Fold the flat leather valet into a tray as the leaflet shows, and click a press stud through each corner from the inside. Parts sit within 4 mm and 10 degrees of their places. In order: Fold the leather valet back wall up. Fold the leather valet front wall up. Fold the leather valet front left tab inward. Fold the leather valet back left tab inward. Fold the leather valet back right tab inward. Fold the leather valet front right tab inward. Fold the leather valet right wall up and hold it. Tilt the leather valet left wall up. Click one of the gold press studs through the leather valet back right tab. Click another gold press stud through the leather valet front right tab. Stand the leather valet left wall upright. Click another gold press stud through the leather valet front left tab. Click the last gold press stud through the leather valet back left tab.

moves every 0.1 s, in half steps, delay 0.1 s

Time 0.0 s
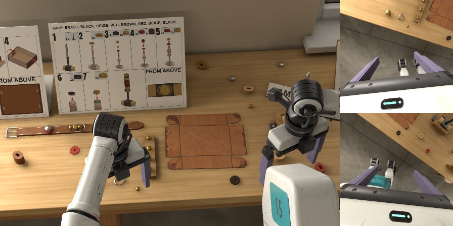C550 R568781438500600500588500548128e639735429 L466798432500600500588500547128e454744359

hold
R500496500 L500496500
R500486500e500486500 L500486500e500486500
R500472500e500470500 L500472500e500470500
R500460500e500460500 L500460500e500460500
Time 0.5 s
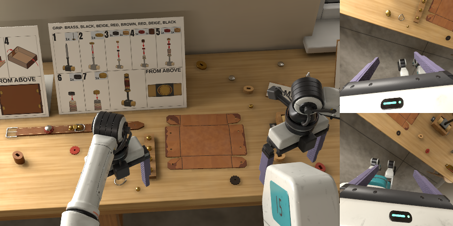C550 R568778438500600500588500548128e639732429 L466795432500600500588500547128e454741359

R500452500e498458499 L500452500e502458501
R500450500e498458499 L500448500e503458502
R500456500e498460499 L500456500e502460501
R500464500e500462500 L500464500e500462500
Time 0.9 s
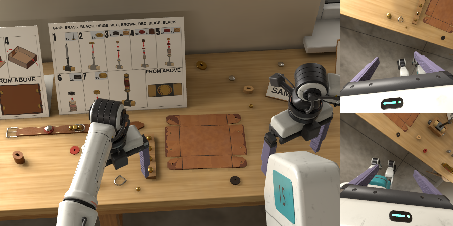C550 R568767438500600500588500548128e638723429 L466784432500600500588500548128e454732360

R500464500e502462501 L500466500e500462500
R500462500e502462501 L500462500e500460500
R500460500e500460500 L500458500e500460500
R500462500e500460500 L500460500e500460500
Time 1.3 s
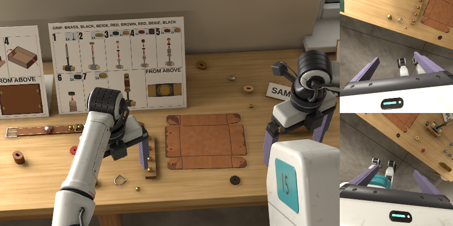C550 R568758438500600500588500548128e638714429 L466775432500600500588500547128e454723360

R500462500e500460500 L500464500e500460500
R500460500e500460500 L500462500e500460500
R500460500e500460500 L500460500e500460500
R500468500e502462501 L500466500e497462500
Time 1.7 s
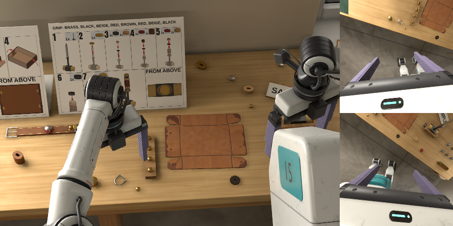C550 R568749438500600500588500548128e639705429 L466767432500600500588500547128e454714360

R500480500e503470502 L500480500e496470499
hold
hold
hold
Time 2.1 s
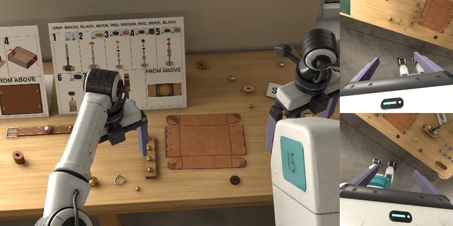C550 R568747438500600500588500548128e639701429 L466764432500600500588500547128e454710360

hold
hold
hold
R498502499499502502500
R495504493494504501500
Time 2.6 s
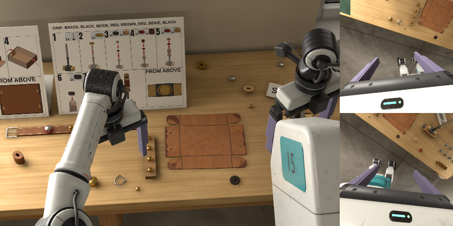C550 R567747438500600500588501547128e639701429 L466764432500600500588500547128e454710359

R492508488492506501500
R485512483488510503500
R480516477480516502500
R478518470476520501500
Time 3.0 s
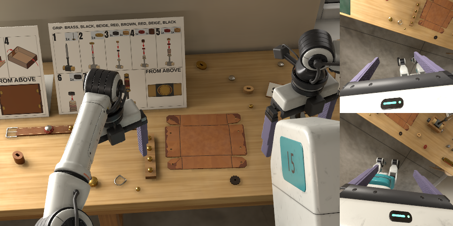C550 R564750434498599489592506539128e638702431 L466764432500600500588500547128e454710359

R472518465473524502500
R468518460469528501500
R465514454463532499500
R463512450458536498500e488522528
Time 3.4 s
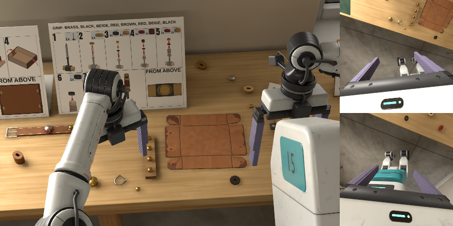C550 R557754425493594467598513516128e635704435 L466764432500600500588500547128e454710359

R458508446454540494500e488526531
R454500446447544489500e484524530
R450494447444548484500e484526530
R444486451439550477500e482530532
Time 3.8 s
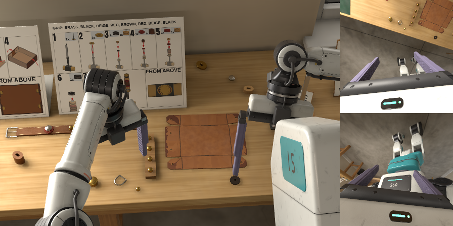C550 R547754413484576437598503479128e631709442 L466764432500600500588500547128e454710359

R441478458434552471500e482534532
R435474469429554464500e482536532
R431470481424554458500e482540532
R427466496419552448500e482544532
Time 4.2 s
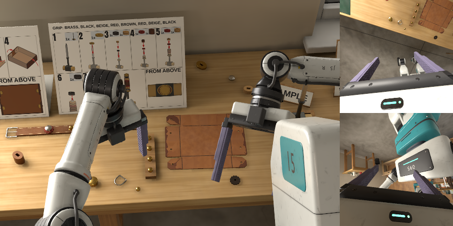C550 R533749406469541414577457452128e627717449 L466764432500600500588500547128e454710359

R422468512414550442500e482548532
R417474531409548438500
R411486552403546433500
R404500572396544428500
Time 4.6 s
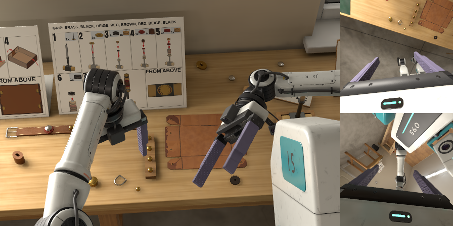C550 R514743413446499416527405484128e622728455 L466764432500600500588500547128e454710359

R398522593389542425500
R391552612384544421500e484568523
R389584621387546423500e484568520
R401602608405546430500e482552514
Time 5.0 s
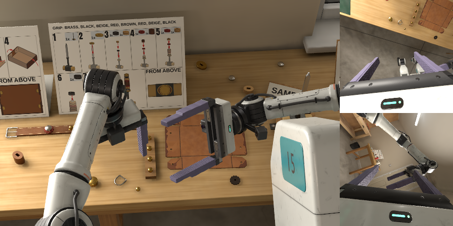C550 R490754436415480451480426565128e618741460 L466764432500600500588500547128e454710359

R420604585430542440500e483542509
R436600564453538447500e482534506
R452590551472534452500e482522504
R468580541485528455500e488520503
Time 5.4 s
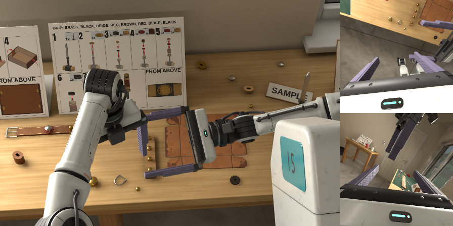C550 R476776452402504482482469593128e613748462 L466764432500600500588500547128e454710359

R483574535492524455500
R494566533497520459500
R505560529499516459500e492514501
R518556529501514460500e496524502
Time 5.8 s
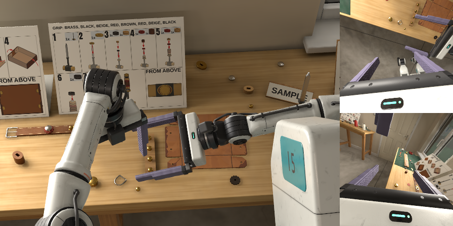C550 R474791459406535496488478597128e611752462 L466764432500600500588500547128e454710359

R530552526503510461500e499522502
R539546525504506462500e497514500
R544542522504504462500e497512500
R549536519503502464500e504512501
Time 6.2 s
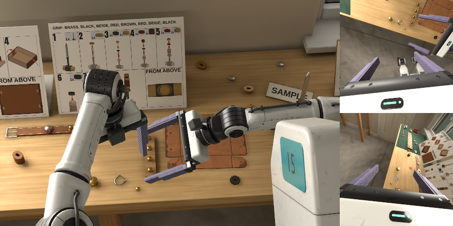C550 R482802464420560502487480597128e611756462 L466764432500600500588500547128e454710360

R554532512502498466500e500512500
R558530508500496467500e504512501
R557522505498494470500e503516500
R557516502498494473500e500512500
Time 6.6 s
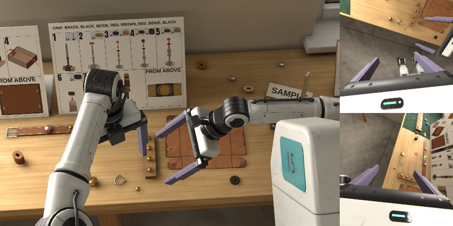C550 R495808466437578500480484597128e612760463 L466764432500600500588500547128e454710359

R555516498498492473500e503508500
R554512497497492475500e503508500
R552508495496492479500e503510500 L500500500
R548504494496492482500e503508500
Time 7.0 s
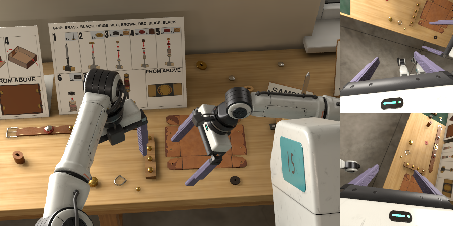C550 R507811465453588495472491595128e613762462 L466764432500600500588500547128e454710359

R543502494496492482500e503506500
R538502494495492483500e500504500
R532502495496492486500e500502500
R527500496497494490500e500502500
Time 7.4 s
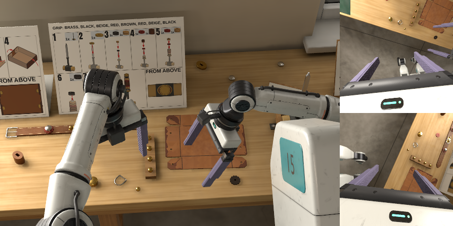C550 R516811464464593489465497594128e613763462 L466764432500600500588500548128e454711360

R522500497499496492500e498508499
R515500497499498494500
R507500498500498497500
hold
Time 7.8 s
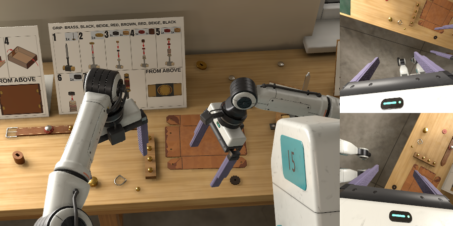C550 R519811463468594488463499593128e614764462 L466764432500600500588500547128e453709359

hold
hold
R500500500 L503502500
L509508502499498494500
L517516501499494489500
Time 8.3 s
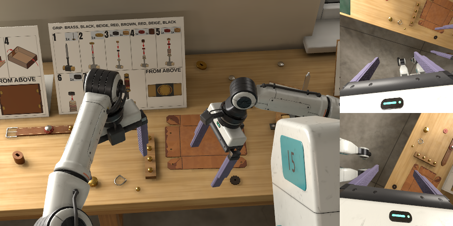C550 R519811463468594488463500593128e613764462 L467765432501600500588499548128e453710360

L526524503498490486500
L538532504495488481500
L549536503494484475500
L557540502491480470500
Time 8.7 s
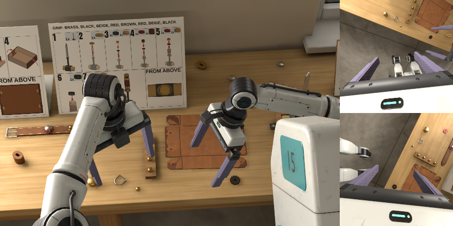C550 R519811463468594488463499593128e613764462 L474771433514599498583490555128e451714361

L567542499489476466500
L577542500485472460500
L584536497479466455500
L588530496473462450500e474562507
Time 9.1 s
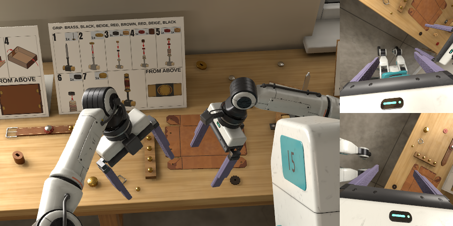C550 R519811463468594488463499593128e613764462 L490780433541591493565476572128e446723364

L589522494467458448500e471568505
L589512497458454446500e472570503
L588500498451452443500
L580490502442450441500
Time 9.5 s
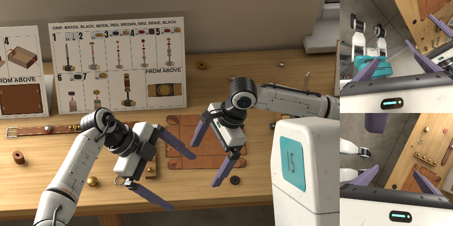C550 R519811463468594488463499593128e613764462 L510784432576565490527483595128e440738365

L567480509432450438500e476578489
L552474518421450435500e477586484
L534468532411450432500e481584479
L515468552405450427500e484584472
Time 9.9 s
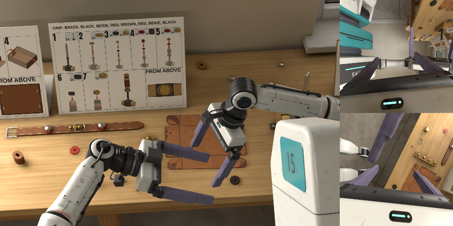C550 R519811463468594488463500593128e613764462 L523779435598519501492535593128e436755362

L491474579405448427500e488578470
L470484602414446434500e493558474
L459500613429446451500e497536485
L455510612445448469500e499516494
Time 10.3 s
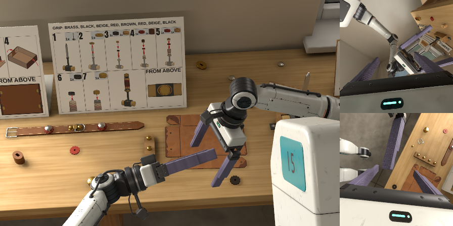C550 R519811463468594488463500593128e613764462 L520774453590483541497590544128e434768358

L454520604456450485500e500498500
L455530592463454499500e502492507
L457536580465458508500e503486510
L459542565465460515500e503478512
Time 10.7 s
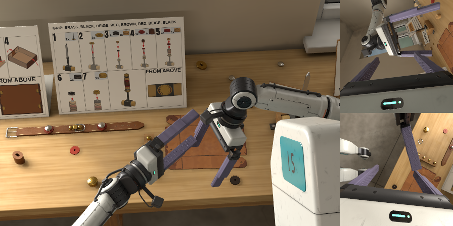C550 R519811463468594488463499593128e613764462 L510780475568495574496599510128e435766359

L460548547465464521500
L463556527464470523500
L466558511460476522500e506474515
L469562494457480522500e506472515
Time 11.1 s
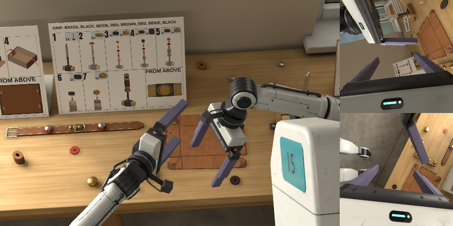C550 R519811463468594488463500593128e613764462 L502792484546526585483596479128e436761362

L473564476456484524500e504478511
L474562462456486524500e507478511
L478560447456490524500e509474515
L480552438455492521500e507474511
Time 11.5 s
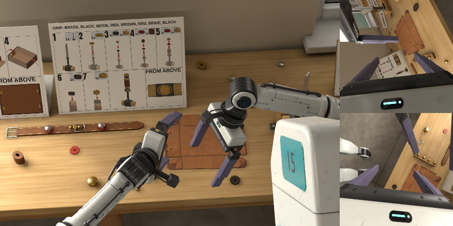C550 R519811463468594488463500593128e613764462 L496806478528560574471579447128e437756365

L481542434455494518500e507478511
L482536429455494515500e507484511
L483526431457490509500e507488511
L484514436459486503500e510492516
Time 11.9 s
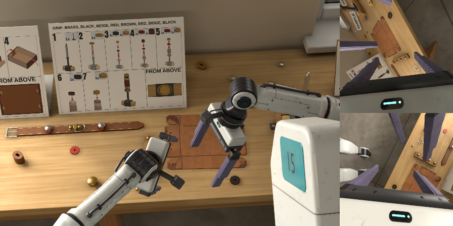C550 R519811463468594488463500593128e613764462 L492814462516585551466553422128e439752367

L487504446461480497500e509500515
L491498457462470490500e511508519
L495492471465460480500e511512519
L498486486470454476500e509518515
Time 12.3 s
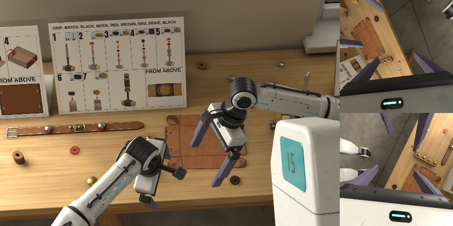C550 R519811463468594488463499593128e613764462 L490815451513596526485528405128e441753370

L500486497476456476500e509522515
L502490504480460477500e505524509
L501490506485466480500e504522508
L501494506488472483500e503518505
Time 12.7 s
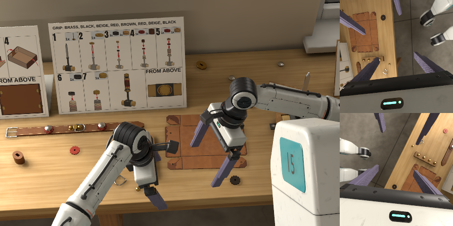C550 R519811463468594488463499593128e613764462 L490812451525596515520510403128e442758373

L502496504490478487500
L502496504492484491500
L500498503497490495500
L499500502500494497500
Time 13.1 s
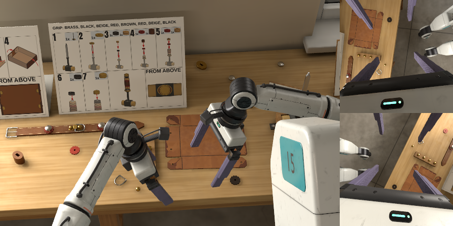C550 R519811463468594488463500593128e613764462 L490811451531594512536501407128e443760374

hold
hold
hold
B506500492
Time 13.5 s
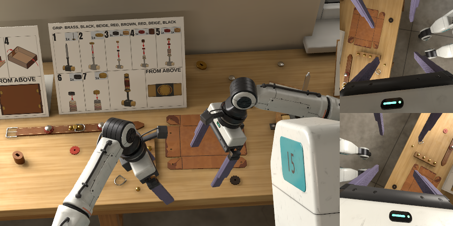C550 R519811463468594488463500593128e613764462 L490811452532594513537500407128e442760373

B518500477
L502502504 B532499460
R501504506 B542498447
R503502502 B548497439
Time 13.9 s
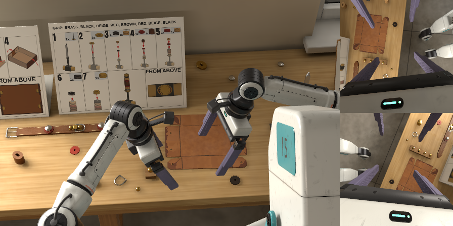C550 R527811479467594492473499596128e621764467 L497811471533594510527501404128e441760398

R503500500 B550497436
B549497438
B543498445
B533499457
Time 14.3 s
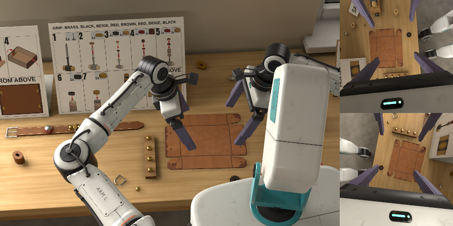C550 R545811504466594498492500600128e635764474 L514811501534594503508500400128e445760440

L500498497500500500500 B521499473
B508499489
R497498498 L498498496
hold
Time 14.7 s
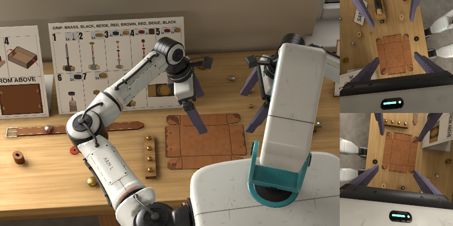C550 R551811509466594499497500600128e639764475 L519811508534594501503500400128e448760451

hold
hold
hold
hold
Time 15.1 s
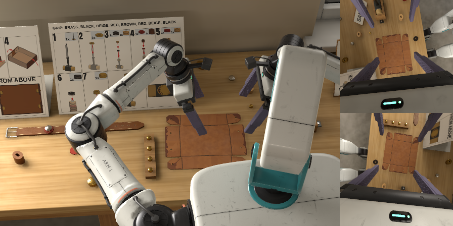C550 R550811509466594499497500600128e638764475 L519811508534594501503500400128e447760451

R483512502500500500460 L501512483500500500460
R461528507500500503460 L504526462500500500460
R436544510500500510460 L506542441500500500460
R418556514499500517460 L508554425500500500460
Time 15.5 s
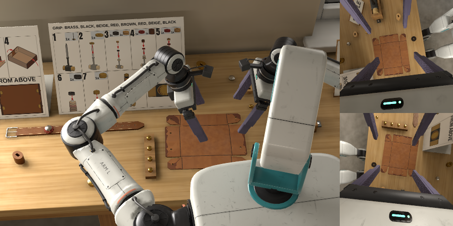C550 R542817510463593499497500600096e633768477 L520816500534594501503500400105e443763448

R413562513499500524460 L508562422500500500460
R419566512499500527460 L507566427498500499460
R437574512501500524460 L508574442498500499460e479526475
R454578510501500518462 L505578458498500499460
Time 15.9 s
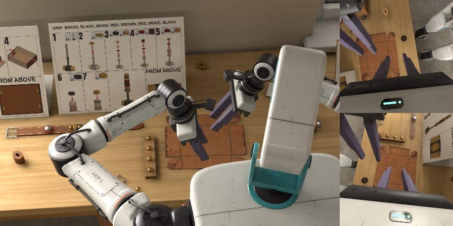C550 R525832513447585498496500600018e625780476 L521832484534594502504501400026e436770441

R475564506500502513500e493536489 L503562477498500499473
R493544502 L501542493500500500500
R501522498 L500522500
hold
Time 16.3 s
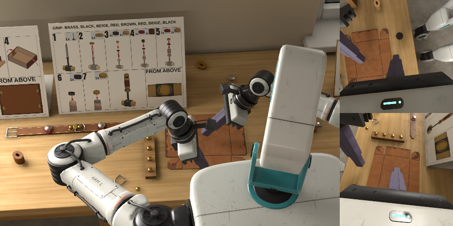C550 R522842513442582498497500600000e624786475 L522842481534594501503500400000e436774439

R500500500
hold
hold
R499508502 L500510503
R496518499 L503522502
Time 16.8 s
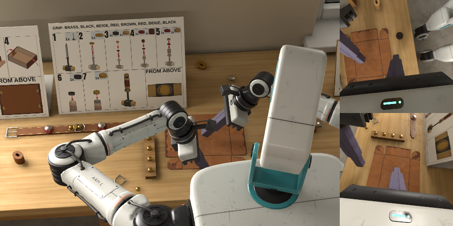C550 R522843514442582498497500600000e624786475 L522843482534594502504500400000e436774439

R494528498 L503526502499502502500
R493534499501498498500 L503524502
R496528502 L502520507500500500500
R498518499 L500514513
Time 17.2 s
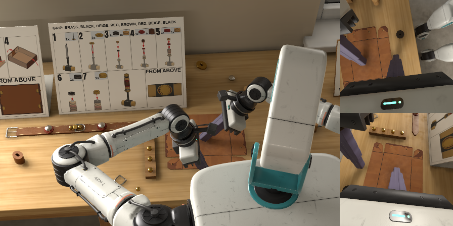C550 R520848514443582498496499600000e622789474 L522848483534594501503500400000e438777440

R501516498 L499508514
R501516498498500499500 L499504514
L498500512
L498498512
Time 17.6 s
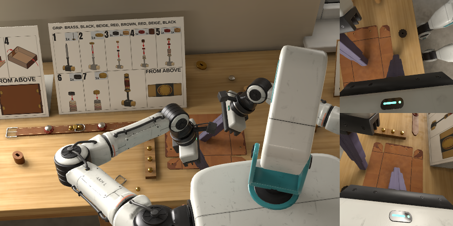C550 R520848514442582499496499600000e622789474 L522849485534594500503499400000e439778441

L498494512
L500488510
L500484510
L500482510
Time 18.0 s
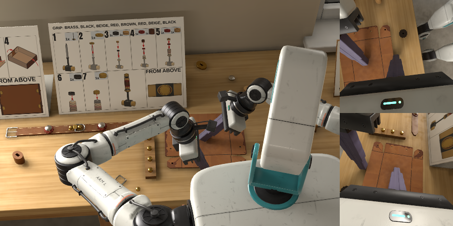C550 R520848514442582499497499600000e622789474 L522847485534594500503499400000e439777442

L500478513
L499476517
L500476523
L500476523
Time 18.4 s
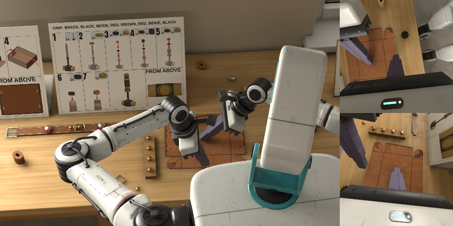C550 R520848514442582499497499600000e622789474 L522842488534594501503500400000e440775443

L499478527
L498482534
L499490537
L497500539
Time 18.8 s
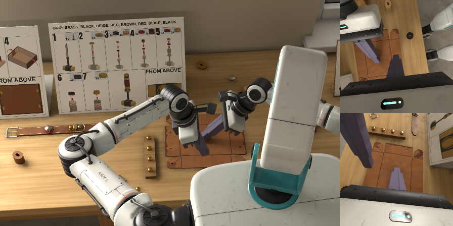C550 R520848514442582499497499600000e622789474 L522838495534594501503500400000e442773446

L497510536
L498514532
L499516524
L499514517
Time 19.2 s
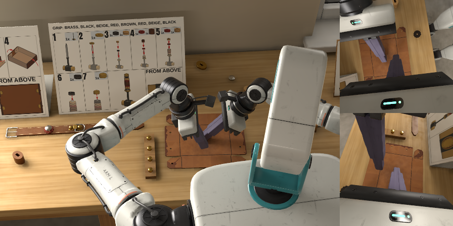C550 R520848514442582499496499600000e622789474 L522841502534594500503500400000e446775448

L499510507
hold
L499502502
L499500502
L500490497
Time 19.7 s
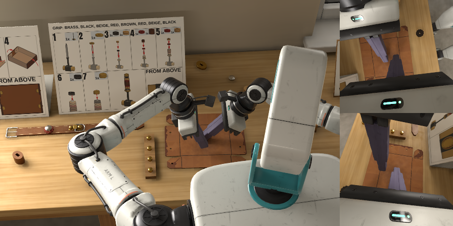C550 R520848514442582499496499600000e622789474 L522842503534594501503500400000e447775448

L497478495e491482498
R504516488 L486468504
R507514478 L475462521
R514514463 L480474545
